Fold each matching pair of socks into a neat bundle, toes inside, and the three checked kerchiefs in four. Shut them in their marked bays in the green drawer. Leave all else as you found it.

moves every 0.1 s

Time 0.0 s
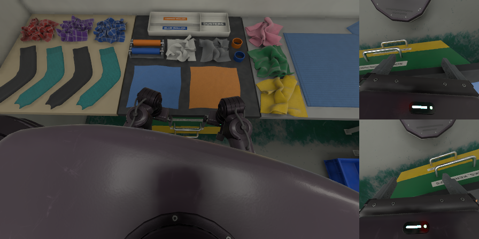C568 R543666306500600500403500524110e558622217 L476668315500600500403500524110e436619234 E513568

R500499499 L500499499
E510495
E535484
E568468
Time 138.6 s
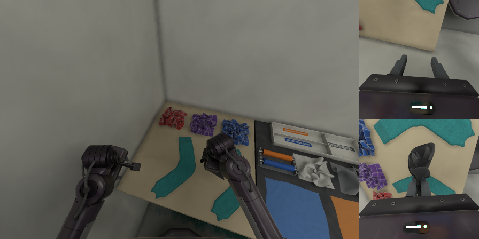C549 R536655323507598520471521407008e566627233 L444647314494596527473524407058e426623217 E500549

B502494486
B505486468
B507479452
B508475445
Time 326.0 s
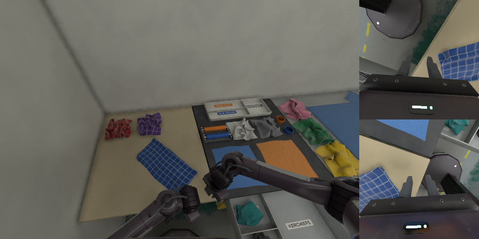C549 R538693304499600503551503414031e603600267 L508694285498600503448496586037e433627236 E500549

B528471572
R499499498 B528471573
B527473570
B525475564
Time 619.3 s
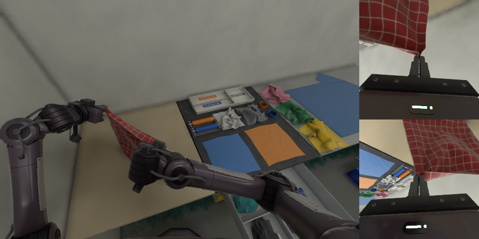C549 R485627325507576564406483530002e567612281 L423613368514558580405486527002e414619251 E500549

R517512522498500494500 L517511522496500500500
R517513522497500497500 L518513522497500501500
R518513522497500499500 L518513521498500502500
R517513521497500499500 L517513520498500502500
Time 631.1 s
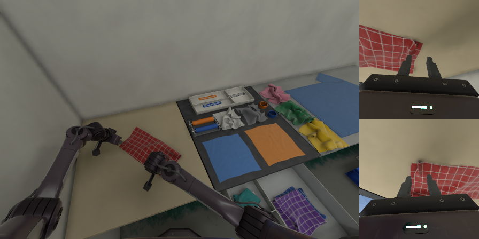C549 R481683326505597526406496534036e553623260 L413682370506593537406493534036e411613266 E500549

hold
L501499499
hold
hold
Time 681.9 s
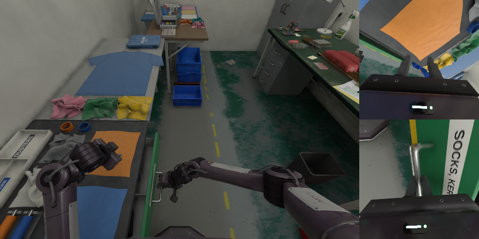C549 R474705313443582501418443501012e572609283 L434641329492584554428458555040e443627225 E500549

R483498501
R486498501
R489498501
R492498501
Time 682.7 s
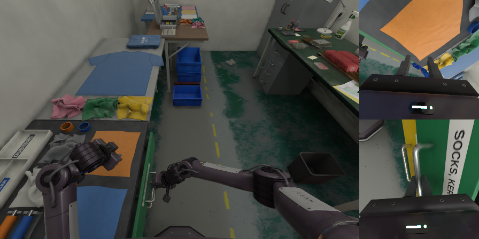C549 R467705313443582501418443501012e565610284 L434641329492584554428458555040e443627225 E500549

R491498501
R489498501
R490498501
R491498501
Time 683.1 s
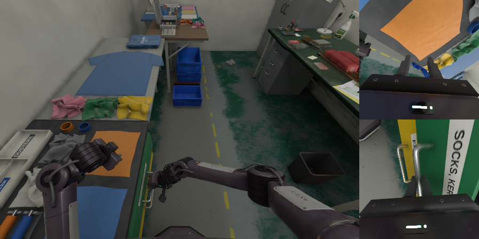C549 R462705314443582501418443501012e561609285 L434641329493584554428458555040e443627225 E500549

R492498501
R493498501
R494498501
R495498501
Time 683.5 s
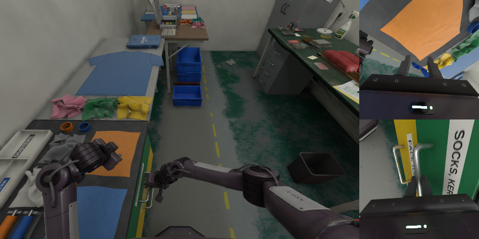C549 R459705314443582501418443501012e558610285 L434641329492584554428458555040e443627225 E500549

R496498501
hold
hold
R497498501
R496498501
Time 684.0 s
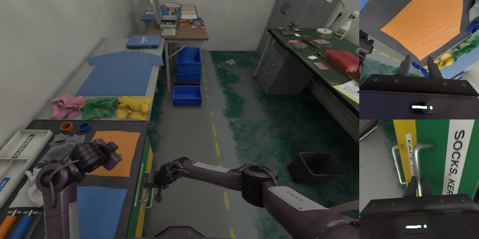C549 R459705314443582501418443501012e557610285 L434641329492584554428458555040e443627225 E500549

hold
hold
hold
R498498501500501501522
R500498501
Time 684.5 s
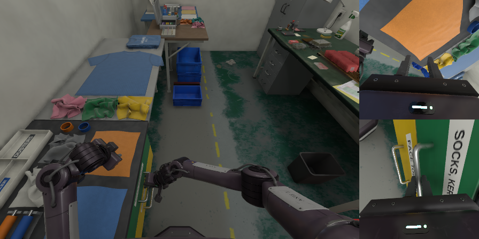C549 R459705314443582501418443501012e557610285 L434641329492584554428458555040e443627225 E500549

hold
hold
hold
hold
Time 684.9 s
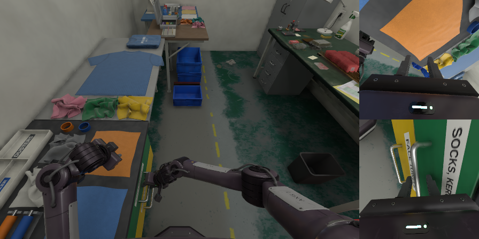C549 R459704314442582501418442502034e557610284 L434641329493584554428458555040e443627225 E500549

hold
hold
hold
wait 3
R502500499
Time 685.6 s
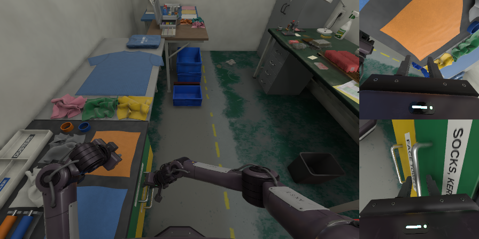C549 R459705314442582501418442502034e557610284 L434641329493584554428458555040e443627225 E500549

hold
R502499499
hold
hold
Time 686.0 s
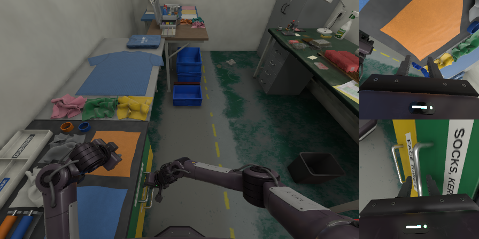C549 R459705314442582501418442502034e558610284 L434641329493584554428458555040e443627225 E500549

R508488499
R516477499
R520474499e529491507
R517476498
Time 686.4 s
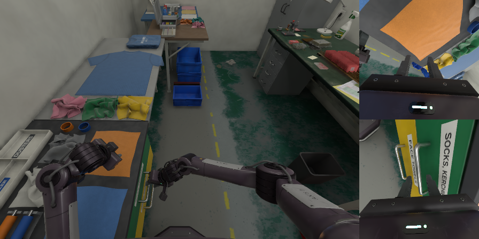C549 R465696314443582502418443502034e567608286 L434641329493584554428458555040e443627225 E500549

R510485499
R503495499
hold
hold
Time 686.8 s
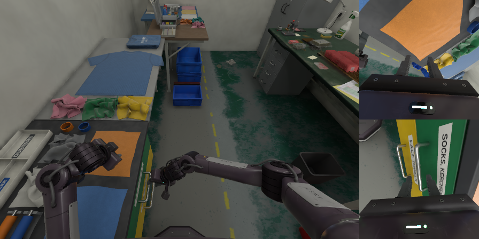C549 R467693314443582501418443502034e571606286 L434641329493584554428458555040e443627225 E500549

hold
hold
R514485498501498497540 L501499499500500500540
R527471496502497495540
R532466496502497495540
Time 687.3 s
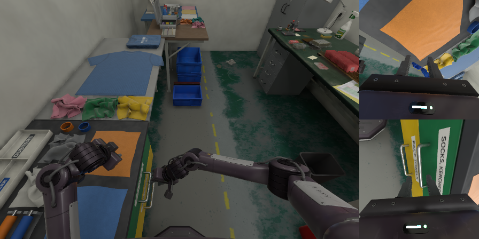C549 R473687313446584501416446499035e577604287 L434641329493584554427458555040e444627225 E500549

R532468495502496494540e527481506
R531467496502496494531e524479507
R531467496502496494500e523479505
R532467496502496494500
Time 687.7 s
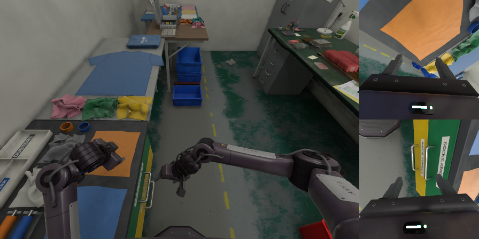C549 R486673311453588501412453493080e589595289 L434641329493584554428458555080e444627225 E500549

R530469496501497494500
R519481497
R506493499500499499500
hold
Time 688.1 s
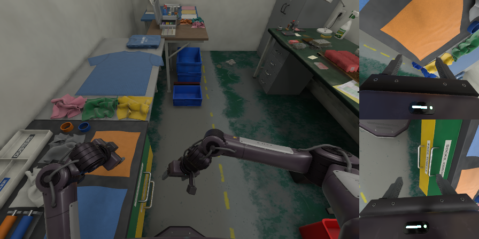C549 R494665310457590501410458489080e594590289 L434641329493584554428458555080e443627225 E500549

hold
hold
hold
hold
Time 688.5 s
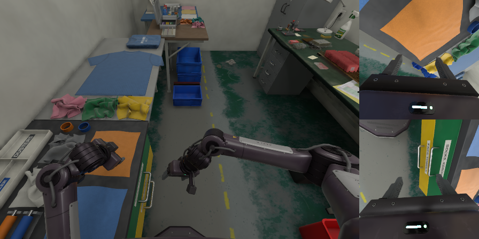C549 R494665310457591501410458489080e594590289 L434641329493584554428458555080e444627225 E500549

hold
hold
hold
hold
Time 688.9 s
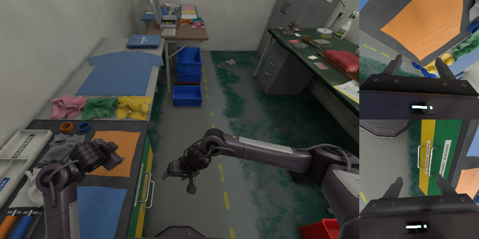C549 R494665310457591501410458489080e594590289 L434641329493584554428458555080e444627225 E500549

done
